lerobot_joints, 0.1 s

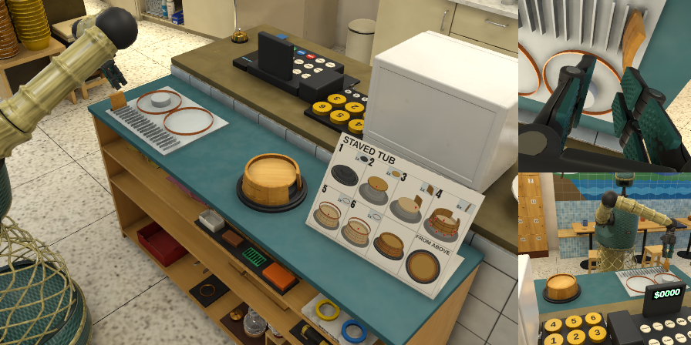R joints 121 16 63 104 96 76 -86, 723 53 136, 29 -20 -94, 22 97 -13, 30. Torso joints 506. Camera -227 -1496 1052, 59 51 -62, 65 -76 0
{"j1.pos": 120.5, "j2.pos": 15.8, "j3.pos": 63.3, "j4.pos": 104.4, "j5.pos": 96.3, "j6.pos": 76.1, "j7.pos": -85.8, "grip.pos": 27, "t1.pos": 505.7}

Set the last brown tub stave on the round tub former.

{"j1.pos": 118.9, "j2.pos": 14.8, "j3.pos": 63.5, "j4.pos": 104.6, "j5.pos": 94.0, "j6.pos": 73.4, "j7.pos": -89.0, "grip.pos": 27, "t1.pos": 505.7}
